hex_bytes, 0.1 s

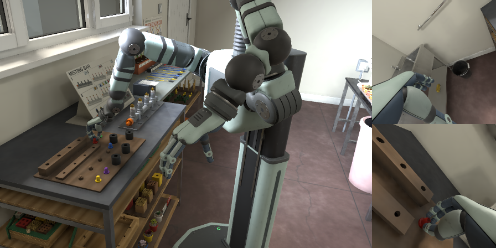R -366 629 1141, -3 100 2, -94 -4 34, 6, tips 13 29 104, 20 51 105, 5 45 105, -8 34 55. L 20 318 490, 0 100 0, 91 0 42, 81, tips 13 10 103, 18 -89 104, 3 -89 105, -11 -90 102. Base. Camera 662, 2 43 90, 100 -5 0

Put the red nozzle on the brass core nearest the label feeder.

8028007D8800800800FFF8008008007FA7F37FC800800800800800800800800800800800800000800800800800800800800800800800800800800800800
